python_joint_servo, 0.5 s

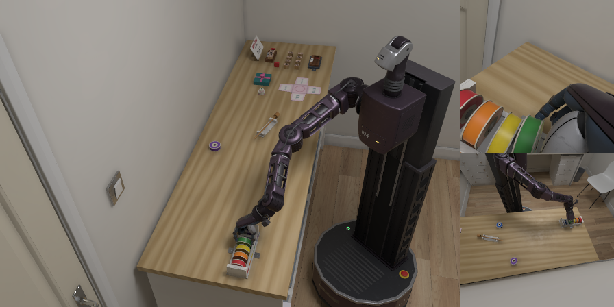R joints 75 8 -102 47 44 -61 118, 688 -74 885, 26 21 -94, 63 -78 0, 32, tips 13 8 105, 13 69 106, 6 37 53, -9 36 47, -18 35 42. Torso joints 716. Base. Camera 1276 811 2271, -40 -63 -67, -81 58 -7
arm.servo_j([1.310, 0.148, -1.782, 0.827, 0.765, -1.056, 2.062])
arm.gripper.move(0.032)
arm.move_thumb(0.013, 0.008, 0.105)
arm.move_index(0.013, 0.069, 0.106)
arm.move_middle(0.006, 0.037, 0.053)
arm.move_ring(-0.009, 0.036, 0.047)
arm.move_little(-0.018, 0.035, 0.042)
torso.move(0.716)
base.move(0.000, 0.000, 0.000)

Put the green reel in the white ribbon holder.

arm.servo_j([1.256, 0.256, -1.787, 0.999, 0.551, -0.964, 2.341])
arm.gripper.move(0.017)
arm.move_thumb(0.014, 0.024, 0.103)
arm.move_index(0.014, 0.053, 0.104)
arm.move_middle(0.006, 0.038, 0.053)
arm.move_ring(-0.009, 0.036, 0.046)
